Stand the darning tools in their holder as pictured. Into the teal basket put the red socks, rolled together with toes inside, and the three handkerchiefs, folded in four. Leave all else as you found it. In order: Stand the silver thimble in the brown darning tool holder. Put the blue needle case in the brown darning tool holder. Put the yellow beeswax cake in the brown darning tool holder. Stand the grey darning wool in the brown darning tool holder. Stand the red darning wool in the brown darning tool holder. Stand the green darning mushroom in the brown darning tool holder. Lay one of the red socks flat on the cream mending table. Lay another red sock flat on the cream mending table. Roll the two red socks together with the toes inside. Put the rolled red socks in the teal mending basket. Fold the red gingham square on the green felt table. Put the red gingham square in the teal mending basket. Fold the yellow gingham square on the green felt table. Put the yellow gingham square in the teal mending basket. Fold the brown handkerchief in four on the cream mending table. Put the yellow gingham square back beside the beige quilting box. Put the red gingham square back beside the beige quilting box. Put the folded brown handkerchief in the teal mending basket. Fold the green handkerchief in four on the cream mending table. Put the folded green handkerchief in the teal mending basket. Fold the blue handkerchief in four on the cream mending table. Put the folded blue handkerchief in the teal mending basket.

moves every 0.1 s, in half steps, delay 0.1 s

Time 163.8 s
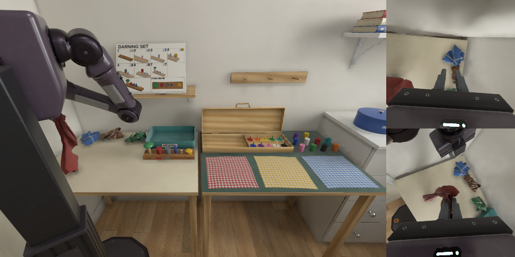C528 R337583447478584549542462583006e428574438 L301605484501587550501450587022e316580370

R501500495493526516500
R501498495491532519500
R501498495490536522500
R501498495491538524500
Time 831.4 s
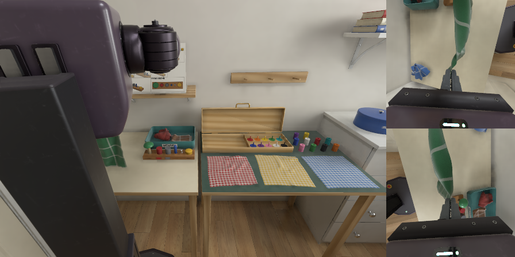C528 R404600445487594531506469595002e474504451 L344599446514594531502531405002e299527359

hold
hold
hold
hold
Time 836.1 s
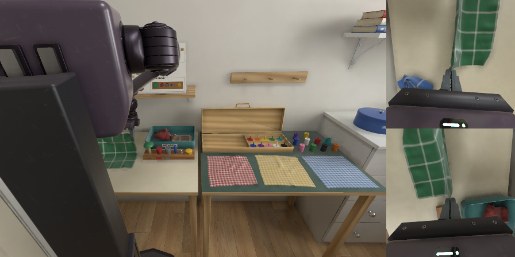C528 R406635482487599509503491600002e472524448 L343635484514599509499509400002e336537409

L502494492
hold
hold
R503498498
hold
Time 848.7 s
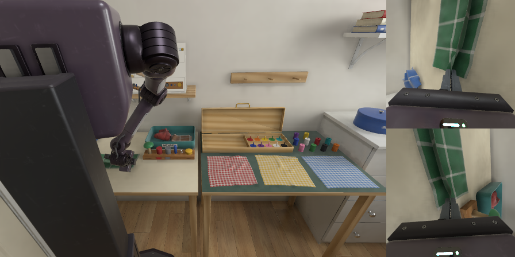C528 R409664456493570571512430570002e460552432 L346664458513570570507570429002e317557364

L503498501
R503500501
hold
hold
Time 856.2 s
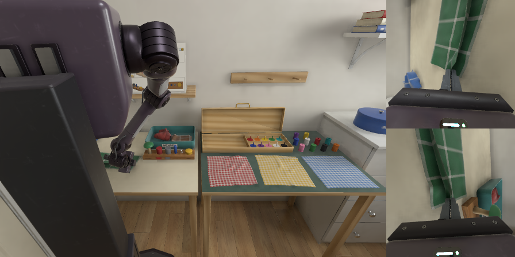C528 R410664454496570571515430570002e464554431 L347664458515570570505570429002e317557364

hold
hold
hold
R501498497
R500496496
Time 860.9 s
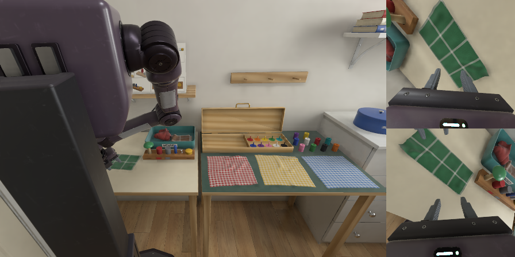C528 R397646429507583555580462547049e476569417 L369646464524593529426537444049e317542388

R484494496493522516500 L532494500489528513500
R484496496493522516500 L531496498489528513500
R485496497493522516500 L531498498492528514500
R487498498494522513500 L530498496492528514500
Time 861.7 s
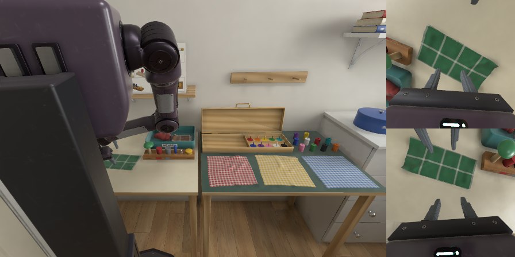C528 R390645429504590544597485520049e475572410 L381645463512599507404514476049e333540405

R493496504495518512500 L523496491493522511500
R493494504495516512500 L520494491493520511500
R493494504495516512500 L517494490494520510500
R495494503496514509500 L516494491493518509500
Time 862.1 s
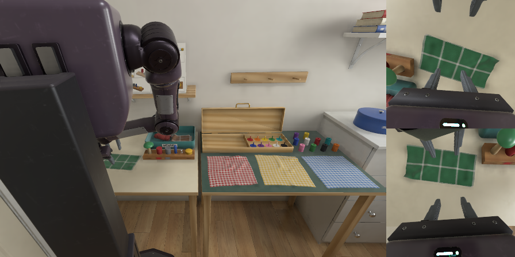C528 R388644430502592540600495507049e475574408 L385645462505600500400505492049e342538411

R498494504497512506500 L513496490493516509500
R499496503499508505500 L508496493
hold
R501500497500500500500
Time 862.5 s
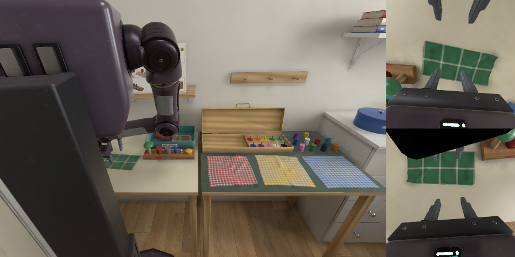C528 R388643431500593538600500499049e475574407 L388644461500600497400500501049e347537414

hold
hold
hold
B503503497
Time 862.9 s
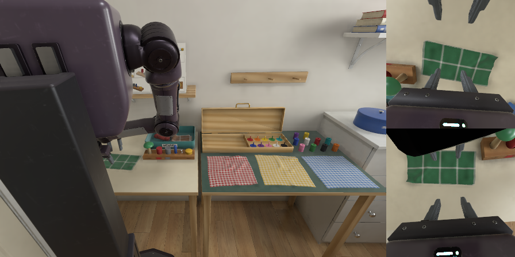C528 R387643431501593538600500499049e475574406 L387644461500600497400500501049e347537414

B512512487
B524522476
B532529468
B533531467
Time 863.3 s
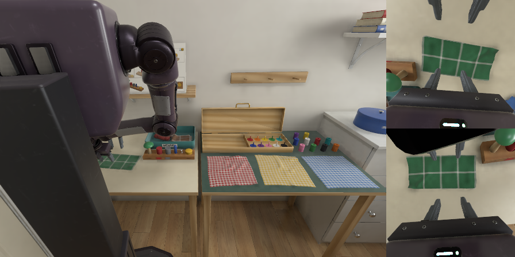C528 R385643438502593538600500494049e472574409 L387644467499600497400500506049e344537421

B529527472
B518517482
hold
hold
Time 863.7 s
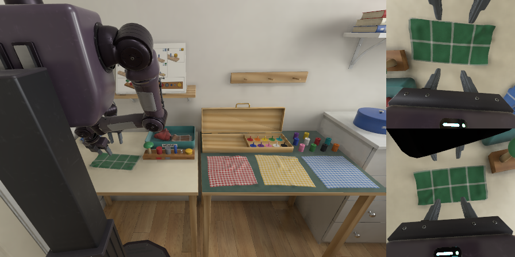C528 R377644451506593537599499487049e463574414 L381645480500600496401501513049e336537437

hold
hold
hold
hold
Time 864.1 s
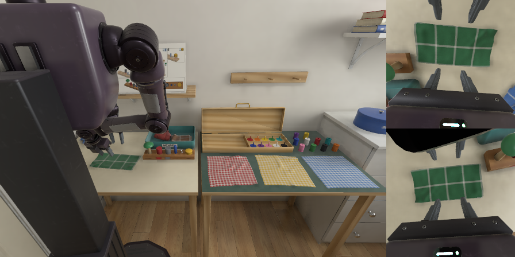C528 R380643448505593538599500487049e464574414 L384644478499600497401500513049e337537436

hold
hold
hold
hold
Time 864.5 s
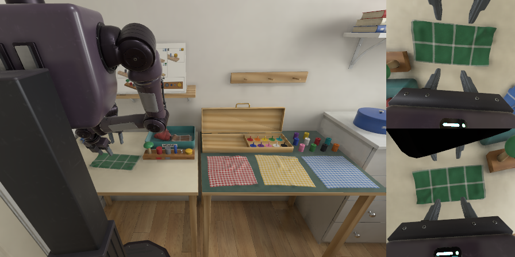C528 R379643449505593537599500487049e463574414 L382644479500600497401500513049e337537437

R502502499 L501502497
R500514500e497514499 L500514500e507516500
R498530501e497532499 L500530500e505532501
R500540500e498542501 L501540497e505542501
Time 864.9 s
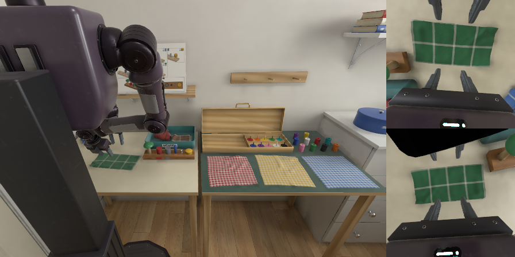C528 R379646449505593537599500487049e463575414 L383647479500600497401500513049e337539437

R501540497e498542501 L501540497e504544500
R501534497e500540500 L501534497e503540501
R502520496e499528498 L501520497e503524501
hold
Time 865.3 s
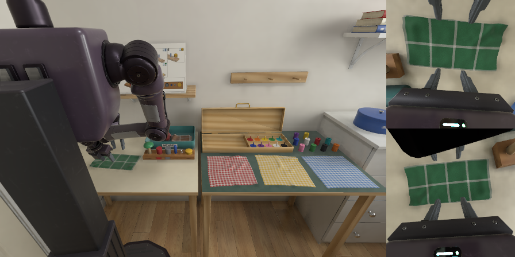C528 R379654449505593537599500487049e463584414 L383655478500600497401500513049e337548436

R502500499
hold
hold
hold
R499512498 L501508497
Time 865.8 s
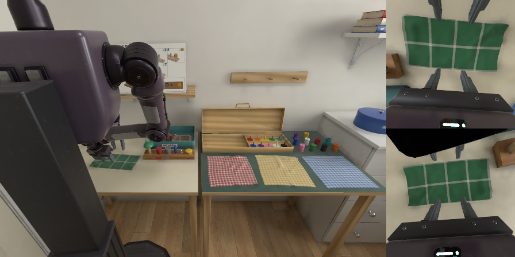C528 R379655449505593537599500487049e464586414 L383655479500600497401500513049e337548437

R498526497 L501518497
R498530497 L499522498
R498528497 L499522498
R500530496 L501522497
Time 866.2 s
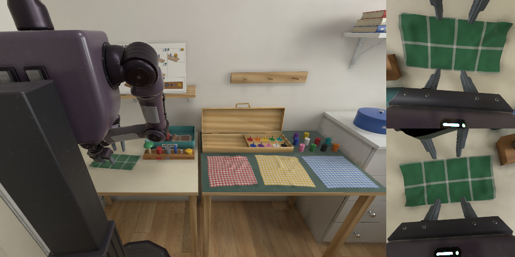C528 R379659449505593537599499487049e462585414 L383659479500600497401500513049e339550436

R500528496 L499520498
R499516498
L503502498
hold
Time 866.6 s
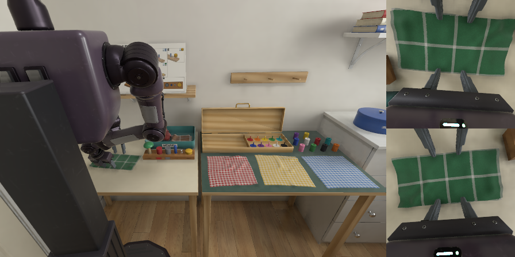C528 R378665449505593537599499487049e460585414 L382663479500600497401500513049e341552436

L501498497
L499498498
R502504499 L500504500
R502508499 L501508502
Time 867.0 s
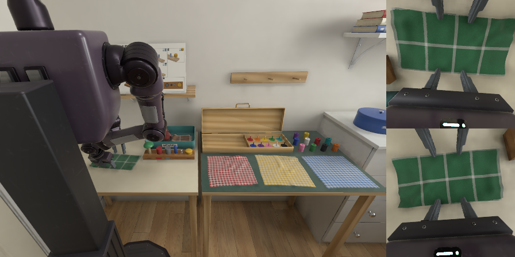C528 R378665449505593537599500487049e460585414 L382663479500600497401500513049e341552436

R502508499 L501508502
R501504497 L500508500
L501508497
L501508497
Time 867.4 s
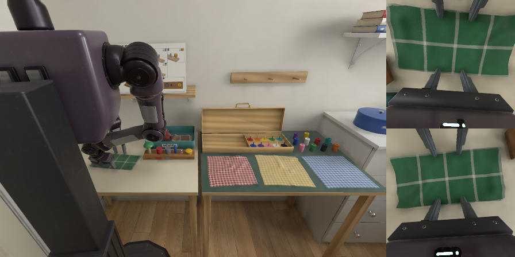C528 R378666449505593537599500487049e460585415 L383665480500600497401500513049e343553435

R502502499 L501508497
L501506497
hold
L501502497
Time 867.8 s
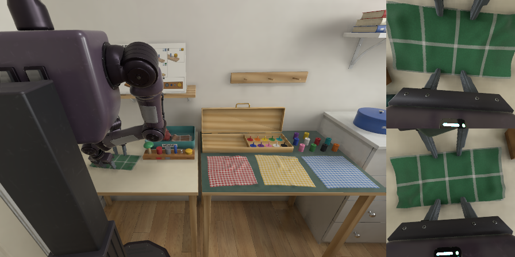C528 R378666449505593537599500487049e460585415 L383667480500600497401500513049e345554435

R502502499500500500490 L501502497500500500490
hold
hold
hold
hold
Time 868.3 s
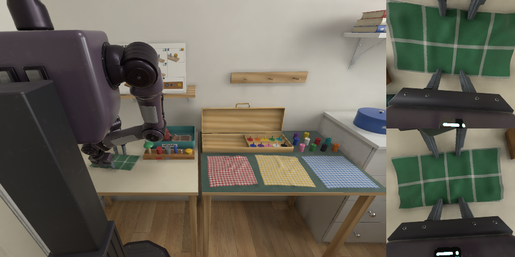C528 R378666449505593537599500487039e460585415 L383667480500600497401500513039e345554435

hold
R502502499500500500490 L501502497500500500490
R502502499500500500490 L501502497500500500490
hold
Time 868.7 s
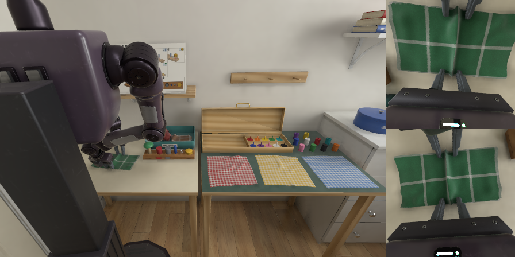C528 R378666449505593537599500487029e460585415 L383667480500600497401500513029e345554435

hold
R503502498500500500497 L501502497500500500497
hold
hold
hold
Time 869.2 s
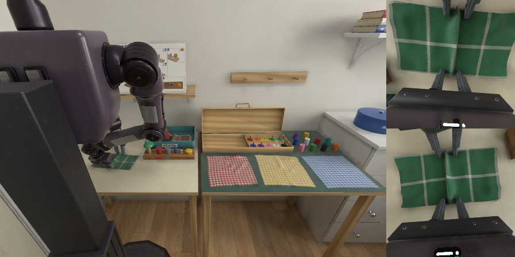C528 R378666449505593538599500487026e460585415 L383667480500600497401500513029e345554435

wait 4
R502502499500500500490 L500502496500500500490
hold
hold
hold
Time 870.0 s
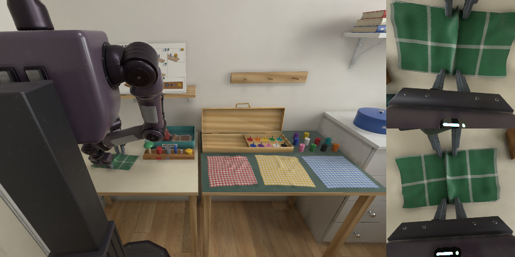C528 R378666449505593538599500487016e460585415 L383667480500600497401500513025e345554435

hold
hold
R502502499500500500492 L500502496500500500492
hold
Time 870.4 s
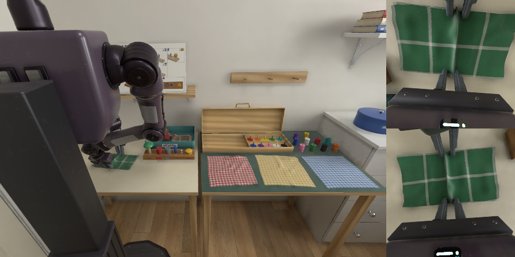C528 R378666449505593538599500487009e460585415 L383667480500600497401500513010e345554435

L501502497500500500497
hold
R503502498500500500495
hold
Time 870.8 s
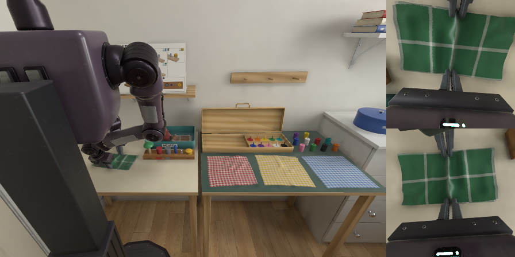C528 R378666449505593538599500487004e460585415 L383667480500600497401500513004e345554435

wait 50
R502500499 L501500497
R502496499 L501496497
R501492497 L501490497
R501488497 L501486497
R501488497 L501486497
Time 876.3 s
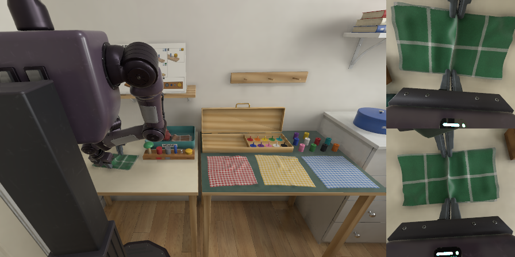C528 R378666449505593537599500487003e460585415 L383666480500600497401500513004e344554435

hold
hold
R502498499
hold
hold
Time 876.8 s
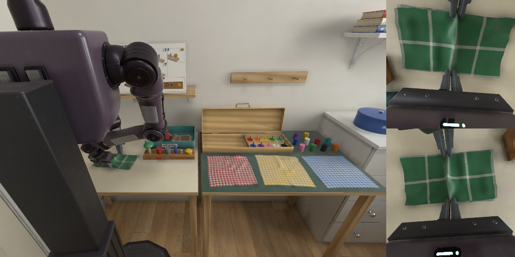C528 R378664449505593537599500487003e461585414 L383665480500600497401500513004e343553435

hold
L500498496
R499500498 L498498497
L498498497
hold
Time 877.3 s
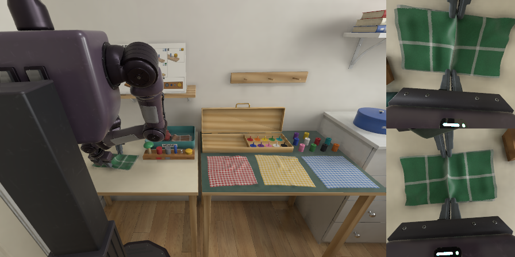C528 R378664449505593537599500487003e460585414 L382665479500600497401500513004e343553435

hold
R501498497
R501488497e498488501 L501488497e508490502
R501472497e498472501 L501472497e508474502
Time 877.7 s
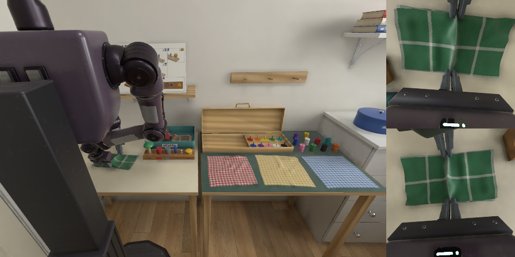C528 R378664449505593537599500487003e460585414 L382665479500600497401500513004e342553435

R502460499e498460501 L501460497e507462500
R502460499e497460499 L501460497e509462499
R502470499e496468500 L501468497e509470499
R501486497e496484500 L501484497
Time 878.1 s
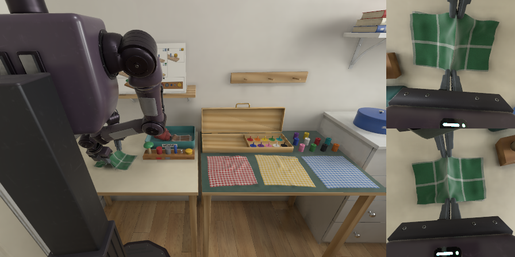C528 R378656449505593537599500487003e460578415 L382657480500600497401500513004e342546435

Re498496501
hold
hold
hold
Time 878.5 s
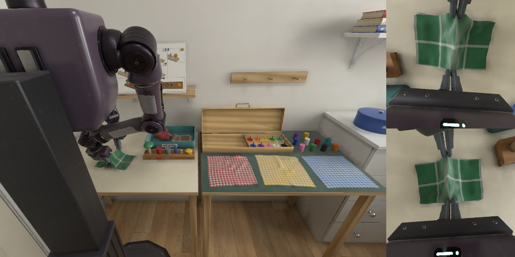C528 R378655449505593537599500487003e460576415 L382656479500600497401500513004e343544435

R502472499 L501472497
R502450499498502501500 L501448497
R502442499 L499440498
R502444496500500500500 L500442496
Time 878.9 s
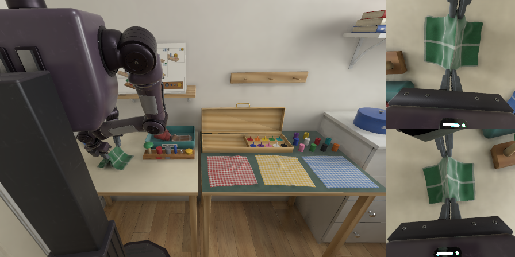C528 R378648449505593537599500486003e462576414 L382649480500600497401500513004e339541436

R507442496502496499500 L501442497498496501500
R512444497501490497500 L501444497499492498500
R523452496501482497500 L501452495499482498500
R531462493500476496500 L502462492498472497500
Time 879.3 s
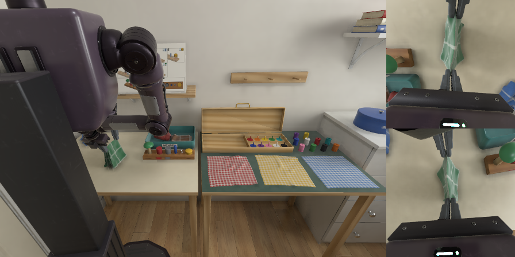C528 R380636449503593537600500492003e466577412 L382637479501600497400501508004e333536437

R535472493500472496500 L504470491500468496500
R538480494500470496500 L504478491500468496500
R538484494500468496500 L503482489500468496500
R537484497499470494500 L502484487500468496500
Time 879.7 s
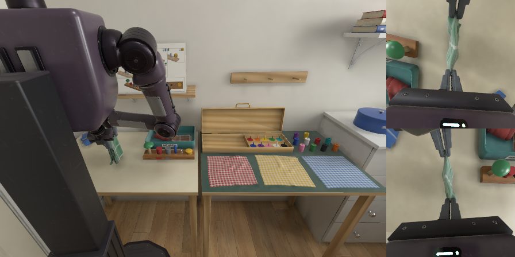C528 R388630447498593537599497514003e475577409 L383631478505600497401504484004e328535436

R536488498496470493500 L504488486499468494500
R534490499496470493500 L504490486499468494500
R534490499496470493500 L503490485499468494500
R534490499496470493500 L503490485499468494500
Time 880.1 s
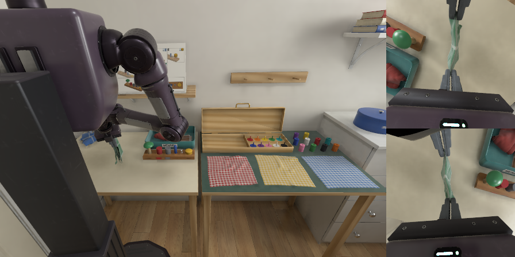C528 R395628447494594534593493537003e482578403 L383628475510600498409508460004e323536433

R535494500498470492500 L506490483499468494500
R534494503499470494500 L506492483500468496500
R533494504499470494500 L506494483500468496500
R532494502498468492500 L507494480500468493500
